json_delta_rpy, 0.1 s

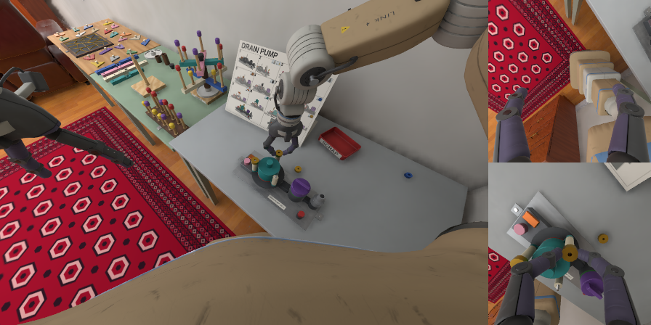R 372 -196 116, 0 0 -100, -12 -99 0, 18, tips 0 -17 145, 0 17 146. L 269 239 310, 0 0 -100, 0 -100 0, 126, tips 0 75 146, 0 -74 147. Base. Camera 69 -40 566, 53 -6 -84, -15 -99 -2

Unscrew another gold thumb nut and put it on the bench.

{"right": {"position": {"x": -0.1, "y": 0.0, "z": 0.5}, "rotation": {"roll": 0.0, "pitch": -0.1, "yaw": 12.3}, "grip": 0.03}}
